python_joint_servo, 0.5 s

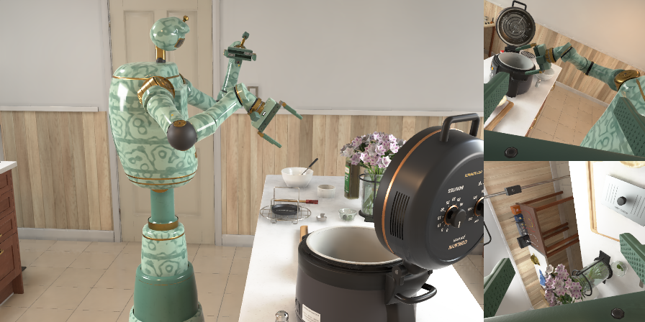R joints 42 65 -33 131 66 -92 -10, 487 -312 463, 82 -1 -58, -58 0 -82, 110. L joints 48 36 15 115 -91 109 -40, 328 224 695, 6 -100 -7, -99 -7 15, 110. Torso joints 608. Base. Camera 306 -2159 792, 1 97 -23, 100 -1 0
right.servo_j([0.739, 1.128, -0.583, 2.289, 1.154, -1.611, -0.176])
right.gripper.move(0.110)
left.servo_j([0.844, 0.627, 0.257, 2.007, -1.583, 1.899, -0.690])
left.gripper.move(0.110)
torso.move(0.608)
base.move(0.000, 0.000, 0.000)

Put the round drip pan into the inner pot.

right.servo_j([0.736, 1.132, -0.581, 2.290, 1.153, -1.607, -0.176])
left.servo_j([0.846, 0.626, 0.256, 2.010, -1.584, 1.898, -0.687])
base.move(0.053, 0.015, 0.124)
